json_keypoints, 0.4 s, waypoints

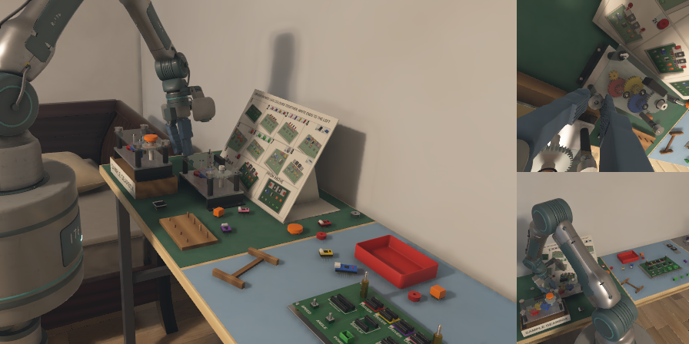R 402 357 907, 18 -20 -96, 64 -72 27, 22. Base. Camera 467 -1031 1363, 10 93 -35, 99 -9 5
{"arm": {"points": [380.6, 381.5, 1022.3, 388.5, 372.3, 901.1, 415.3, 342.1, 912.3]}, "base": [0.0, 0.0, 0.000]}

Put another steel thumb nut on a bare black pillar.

{"arm": {"points": [389.1, 387.9, 1020.7, 392.5, 372.8, 900.4, 401.1, 340.1, 909.9]}, "base": [-0.3, 0.5, 0.000]}
